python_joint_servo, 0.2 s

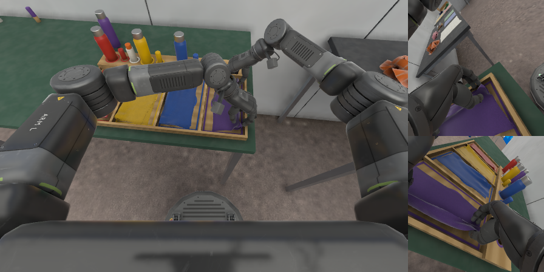R joints 80 27 -77 56 108 -68 -63, 603 -129 840, 0 1 -100, 12 99 1, 22, tips 15 29 125, 24 65 125, 6 66 125, -10 41 64, -21 39 59. L joints 82 11 -88 88 92 -54 -25, 412 -129 843, 0 0 -100, 12 99 0, 22, tips 15 -29 124, 24 -65 125, 6 -66 125, -10 -40 65, -22 -39 59. Torso joints 246. Base. Head 0 57. Camera 103 -1 1315, 47 0 -88, 0 -100 0
right.servo_j([1.400, 0.474, -1.342, 0.971, 1.892, -1.191, -1.100])
right.gripper.move(0.022)
right.move_thumb(0.015, 0.029, 0.125)
right.move_index(0.024, 0.065, 0.125)
right.move_middle(0.006, 0.066, 0.125)
right.move_ring(-0.010, 0.041, 0.064)
right.move_little(-0.021, 0.039, 0.059)
left.servo_j([1.429, 0.186, -1.544, 1.531, 1.608, -0.944, -0.432])
left.gripper.move(0.022)
left.move_thumb(0.015, -0.029, 0.124)
left.move_index(0.024, -0.065, 0.125)
left.move_middle(0.006, -0.066, 0.125)
left.move_ring(-0.010, -0.040, 0.065)
left.move_little(-0.022, -0.039, 0.059)
torso.move(0.246)
base.move(0.000, 0.000, 0.000)
head.move(0.000, 1.001)

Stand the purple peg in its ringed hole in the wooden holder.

right.servo_j([1.402, 0.483, -1.338, 0.975, 1.894, -1.198, -1.102])
right.gripper.move(0.021)
right.move_thumb(0.015, 0.029, 0.124)
right.move_middle(0.006, 0.065, 0.126)
right.move_ring(-0.010, 0.041, 0.065)
left.servo_j([1.433, 0.173, -1.542, 1.522, 1.607, -0.947, -0.427])
left.move_thumb(0.015, -0.028, 0.124)
left.move_middle(0.006, -0.065, 0.126)
left.move_ring(-0.010, -0.040, 0.066)
left.move_little(-0.021, -0.039, 0.059)
